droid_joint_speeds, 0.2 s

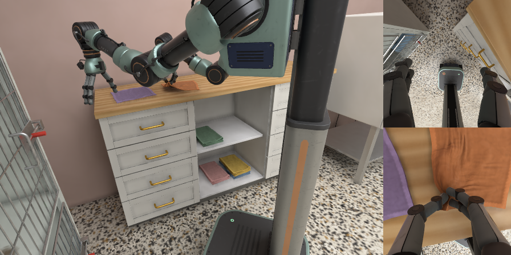R joints 32 9 91 -9 -113 135, 584 -354 937, 15 -27 -95, -80 -60 5, 0, tips 0 -6 145, 12 6 148, -12 9 144. L joints 57 -16 58 -10 -116 100, 639 92 999, 0 0 -100, 0 -100 0, 126, tips 0 75 145, 12 -74 147, -12 -74 147. Torso joints 718. Camera -54 730 1249, 39 -81 -44, -91 -40 -7

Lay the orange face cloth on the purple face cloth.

[0.02, 0.01, 0.00, 0.00, -0.02, -0.01, 1.00, 0.000, 0.000, 0.000, 0.000, 0.000, 0.000, 0.000, 0.000, 0.000, 0.00, 0.00, 0.00, 0.00, 0.00, 0.00, 0.00, 0.000, 0.000, 0.000, 0.000, 0.000, 0.000, 0.000, 0.000, 0.000, 0.000]
